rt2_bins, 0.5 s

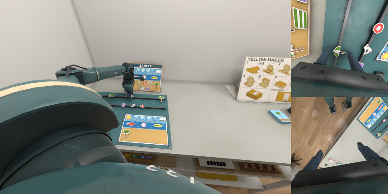R 408 -85 505, 0 0 -100, 0 100 0, 110. L 431 547 32, 0 -1 -100, -77 -64 0, 57. Base. Head 45 42. Camera 88 59 548, 52 52 -67, 71 -71 0

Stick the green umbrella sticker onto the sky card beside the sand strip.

0 128 128 128 128 128 128 0 128 128 125 128 128 128 162 128 128 128 128 128
